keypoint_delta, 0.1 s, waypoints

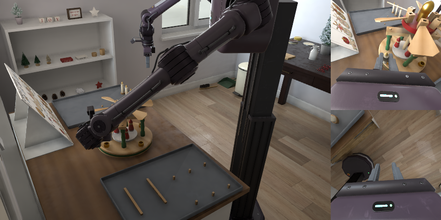R -96 627 1644, 0 100 0, -6 0 100, 34. L -242 637 914, -6 53 85, 100 0 7, 14. Base. Camera 747, 1 50 87, 100 -2 0

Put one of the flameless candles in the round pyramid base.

R499500499502501502500500502 L511512513486500498513500500 B500500500
